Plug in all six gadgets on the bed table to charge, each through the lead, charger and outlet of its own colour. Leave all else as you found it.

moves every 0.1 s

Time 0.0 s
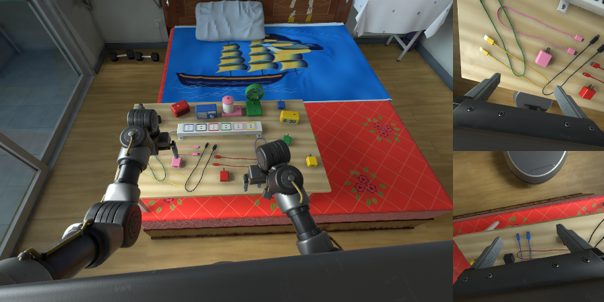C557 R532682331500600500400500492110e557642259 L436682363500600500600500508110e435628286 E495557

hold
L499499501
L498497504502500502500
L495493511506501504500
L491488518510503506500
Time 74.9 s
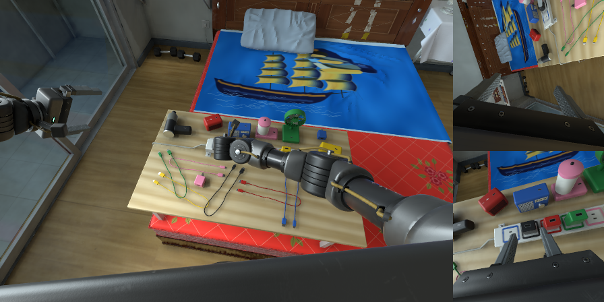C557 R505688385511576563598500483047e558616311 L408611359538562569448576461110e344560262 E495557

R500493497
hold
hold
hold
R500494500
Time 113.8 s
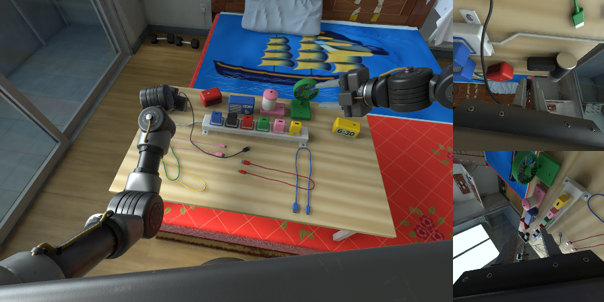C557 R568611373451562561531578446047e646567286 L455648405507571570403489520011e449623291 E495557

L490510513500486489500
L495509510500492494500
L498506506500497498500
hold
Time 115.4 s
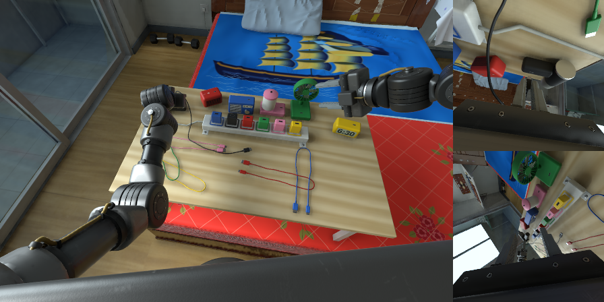C557 R568612373451562561531578446047e646567286 L452651409505571570400500507011e451620294 E495557

L499501503
L498503508
L497506513
L497507516e501486514
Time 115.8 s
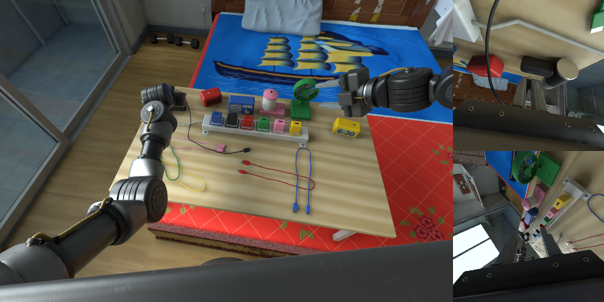C557 R568611373451562561531578446047e646567286 L452653413504571570400500507011e450618296 E495557

L498508514
L499507511
L499506506
L499505503
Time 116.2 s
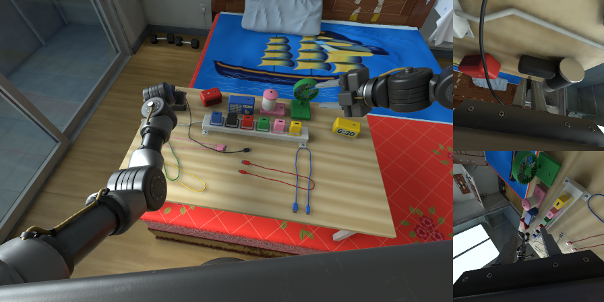C557 R568612373451562561531578446047e646567286 L451656417505571570400500507011e450614301 E495557

L500505500
L500505500
L500506500
L500506500
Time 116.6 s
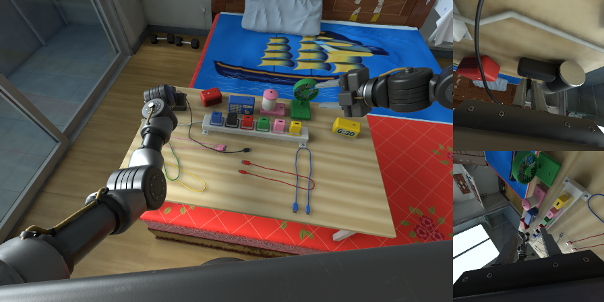C557 R568612373451562561531578446047e646567286 L451658417505571571400500507011e450613301 E495557

hold
hold
hold
L500506500
L500508500
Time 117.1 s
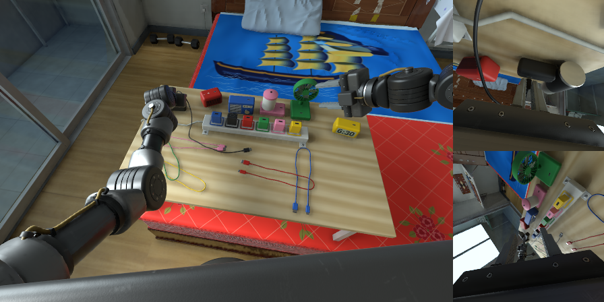C557 R568612373451562561531578446047e646567286 L451658417504570571400500507011e450614301 E495557

L500509500
L500510500
L500510500
hold
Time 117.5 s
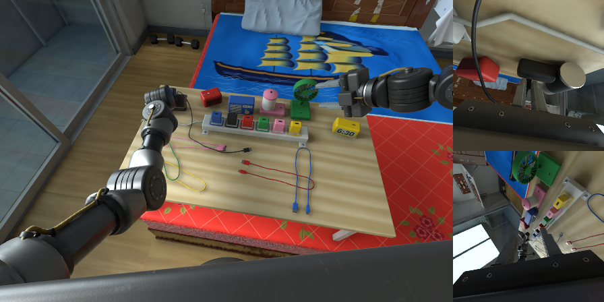C557 R568611373451562562531578446047e646567287 L451658418504570572400499507011e450614302 E495557

hold
hold
L500510500
L500511500
L500512500
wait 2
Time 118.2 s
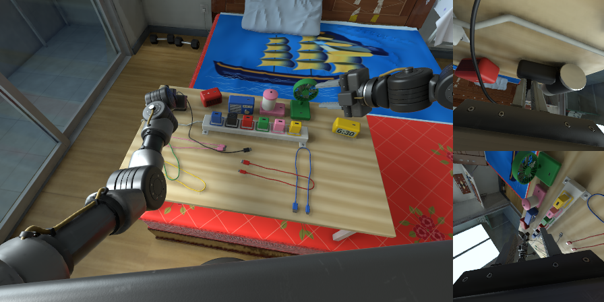C557 R568611373451562561531578446047e646567287 L451659418504569572400499507011e450614302 E495557

L500510499
hold
hold
hold
L500507500
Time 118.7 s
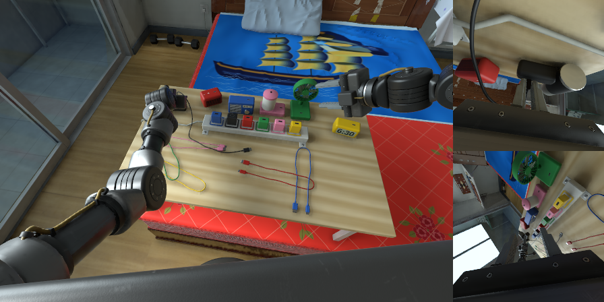C557 R568611373451562561531578446047e646567287 L451659418504569572400499507011e450614302 E495557

L500505500
hold
L500505499499500500510
hold
